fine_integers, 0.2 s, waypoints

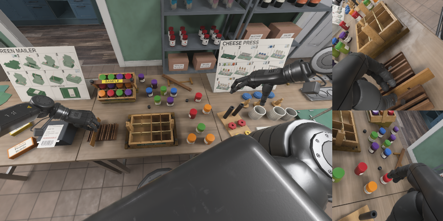R 198 -475 1072, 0 0 -100, 89 45 0, 96, tips 15 -12 123, 23 106 124, 6 106 125, -10 40 67, -21 39 60. L 474 176 872, -3 -6 -100, 40 92 -7, 10, tips 15 -35 124, 24 -60 126, 6 -59 125, -10 -40 66, -22 -39 59. Base. Head -27 56. Camera 54 -34 1458, 50 -25 -83, -45 -89 0
19786,-47488,107239,-16436,-26715,-7,9600,1503,-1229,12298,2318,10556,12428,588,10632,12533,-955,3993,6665,-2148,3934,5959,47412,17577,87240,-6356,-30592,1020,976,1505,-3475,12446,2371,-5964,12578,638,-5938,12533,-999,-4009,6580,-2158,-3882,5949,0,0,0,-4717,9770

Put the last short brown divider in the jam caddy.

19798,-47500,107234,-16439,-26714,-10,9600,1492,-1200,12307,2325,10562,12426,594,10633,12532,-956,3996,6658,-2132,3936,5946,47459,17571,86299,-6354,-30609,1013,951,1509,-3526,12450,2382,-5935,12582,633,-5924,12531,-1012,-3999,6513,-2098,-3881,5957,12,-1,1,-4711,9762
